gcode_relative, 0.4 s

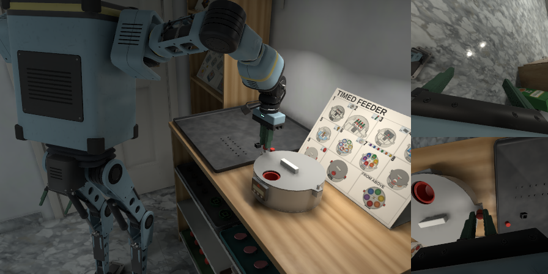R 96 -639 923, -3 1 -100, 65 76 -1, 17. L -17 321 458, -62 17 -76, -26 87 41, 110. Base. Camera -857 -769 1454, 83 30 -47, 34 -94 -1

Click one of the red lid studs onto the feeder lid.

T1 G91 G1 X0.0 Y-0.3 Z-12.6 A0.0 B-0.7 C0.3 S9.4
